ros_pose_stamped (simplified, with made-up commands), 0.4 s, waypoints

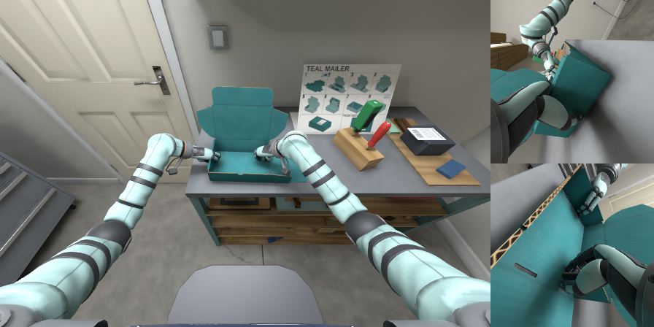R 563 -75 21, 33 -10 -94, 36 93 3, 16, tips 12 25 104, 18 53 105, 4 54 105. L 549 134 26, 36 -20 -91, -2 98 -22, 4, tips 13 -33 102, 15 -48 103, 3 -51 103. Base. Head 0 46. Camera 118 1 544, 63 0 -78, 0 -100 0
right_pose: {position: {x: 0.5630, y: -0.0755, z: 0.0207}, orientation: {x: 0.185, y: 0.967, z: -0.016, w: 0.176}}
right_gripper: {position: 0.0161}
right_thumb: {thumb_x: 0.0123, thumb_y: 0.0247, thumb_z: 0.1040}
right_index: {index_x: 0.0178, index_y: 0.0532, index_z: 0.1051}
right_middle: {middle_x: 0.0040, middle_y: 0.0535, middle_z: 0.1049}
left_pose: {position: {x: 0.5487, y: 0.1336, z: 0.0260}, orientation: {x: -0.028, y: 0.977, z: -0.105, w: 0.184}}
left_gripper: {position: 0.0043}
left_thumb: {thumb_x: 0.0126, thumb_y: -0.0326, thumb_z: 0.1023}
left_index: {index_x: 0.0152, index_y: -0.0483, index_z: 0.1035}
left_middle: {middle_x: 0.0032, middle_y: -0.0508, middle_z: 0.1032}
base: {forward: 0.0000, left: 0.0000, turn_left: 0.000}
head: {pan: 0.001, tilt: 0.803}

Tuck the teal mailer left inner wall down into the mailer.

right_pose: {position: {x: 0.5631, y: -0.0753, z: 0.0191}, orientation: {x: 0.185, y: 0.967, z: -0.017, w: 0.176}}
right_gripper: {position: 0.0160}
right_thumb: {thumb_x: 0.0121, thumb_y: 0.0247, thumb_z: 0.1040}
right_index: {index_x: 0.0178, index_y: 0.0532, index_z: 0.1046}
right_middle: {middle_x: 0.0044, middle_y: 0.0533, middle_z: 0.1048}
left_pose: {position: {x: 0.5490, y: 0.1330, z: 0.0116}, orientation: {x: -0.027, y: 0.976, z: -0.108, w: 0.185}}
left_gripper: {position: 0.0000}
left_thumb: {thumb_x: 0.0145, thumb_y: -0.0424, thumb_z: 0.0985}
left_index: {index_x: 0.0170, index_y: -0.0422, index_z: 0.1018}
left_middle: {middle_x: 0.0039, middle_y: -0.0486, middle_z: 0.1026}
base: {forward: 0.0001, left: 0.0000, turn_left: 0.000}
head: {pan: 0.003, tilt: 0.803}
